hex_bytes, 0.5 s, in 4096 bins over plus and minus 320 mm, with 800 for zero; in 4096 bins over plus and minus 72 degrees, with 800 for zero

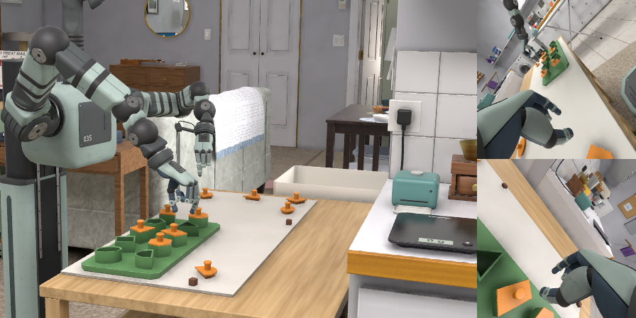R -122 429 1654, 0 100 0, 97 0 -26, 18, tips 13 18 105, 13 61 106, 5 36 62, -8 34 55. L -110 441 2159, 0 100 -2, -5 2 100, 18, tips 13 -18 104, 13 -60 105, 5 -37 62, -9 -34 55. Base. Camera 1305, 0 18 98, 100 -2 0

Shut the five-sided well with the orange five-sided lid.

8038007FF800800800C7480080080080080080080080080080080080079D93D8F5800800800C85800800800800800800800800800800800800800800800
